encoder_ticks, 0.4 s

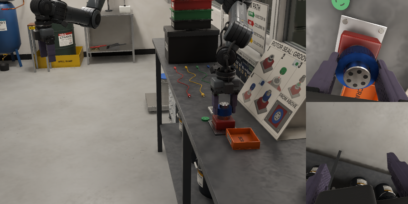R joints 34 -15 -33 74 20 -111 17, 533 44 222, 0 0 -100, 0 -100 0, 94. L joints -48 45 49 82 -77 -27 109, 106 674 75, 0 0 -100, -90 43 0, 57. Torso joints 757. Base. Camera 1019 1577 602, -52 -78 -36, -83 56 -2
2432,1879,1675,2891,2272,783,2237,94,1500,2558,2601,2982,1173,1741,3286,57,757,0,0,2048

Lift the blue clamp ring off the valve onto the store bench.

2432,1879,1675,2891,2272,784,2237,94,1517,2545,2621,2980,1147,1724,3618,48,758,0,0,2048
